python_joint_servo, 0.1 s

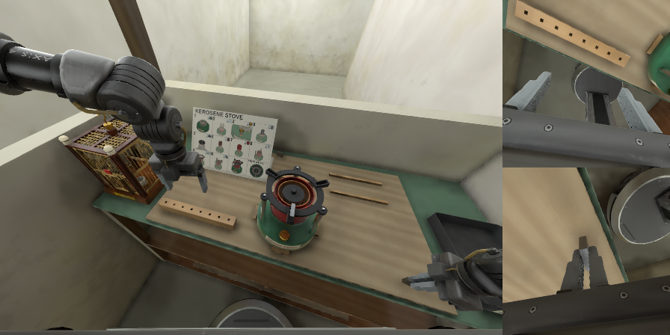R joints 98 104 -119 133 -65 -9 54, 234 -480 71, 10 18 -98, -88 48 0, 9. L joints 123 27 -114 124 -67 20 -1, 440 189 261, 0 0 -100, -8 -100 0, 97. Torso joints 753. Base. Head 0 45. Camera 130 -1 651, 71 0 -71, 0 -100 0
right.servo_j([1.715, 1.822, -2.085, 2.324, -1.140, -0.158, 0.941])
right.gripper.move(0.009)
left.servo_j([2.144, 0.478, -1.998, 2.157, -1.168, 0.343, -0.013])
left.gripper.move(0.097)
torso.move(0.753)
base.move(0.000, 0.000, 0.000)
head.move(-0.002, 0.789)

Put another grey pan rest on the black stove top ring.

right.servo_j([1.743, 1.681, -1.970, 2.382, -1.227, -0.102, 1.195])
right.gripper.move(0.000)
left.servo_j([2.142, 0.477, -1.999, 2.153, -1.168, 0.343, -0.017])
